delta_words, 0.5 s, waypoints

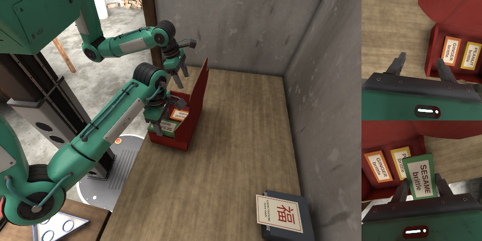R -81 518 397, 6 100 -2, -32 0 -95, 60. L -5 507 638, 32 94 -11, -32 0 -95, 73. Base. Camera 633, -3 78 63, 100 3 0

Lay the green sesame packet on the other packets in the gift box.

R right 36 down 7 away 94 tipaway 0 close 2 L away 1 B500500500
